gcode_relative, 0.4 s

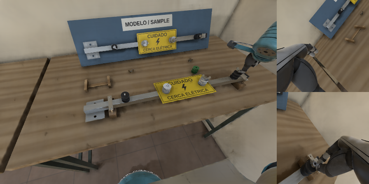R 419 -546 106, 5 -17 -99, 37 -91 17, 0, tips 15 42 123, 18 54 125, 7 45 63. L 431 341 212, -1 0 -100, -97 26 1, 96, tips 15 33 110, 21 -126 110, 4 -126 112. Base. Head -14 51. Camera 176 -18 413, 61 -15 -78, -24 -97 0

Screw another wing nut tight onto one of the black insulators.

T1 G91 G1 X-0.4 Y1.0 Z4.1 A0.1 B0.2 C-4.6 S0.0
T1 M100 (thumb) 1.5 -0.5 0.8
